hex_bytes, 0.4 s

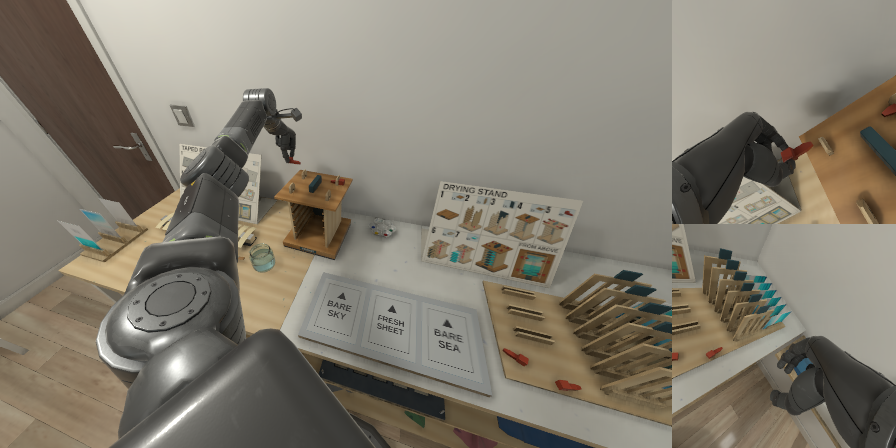R 521 410 -9, 0 100 0, 98 0 18, 34, tips 14 22 125, 23 71 125, 6 71 126, -10 40 66, -21 39 60. L -171 368 775, -2 100 -8, -30 -8 -95, 5, tips 16 -33 124, 16 -60 125, 7 -45 63, -10 -43 56, -22 -42 51. Base. Head 46 42. Camera 676, 0 67 75, 100 0 0

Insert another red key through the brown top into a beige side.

800800800800800800A4B8008008008008008008008008008008008008008008007F47D89FB8097F5800FFF800800800800800800800800800800800800800800800800800800800800
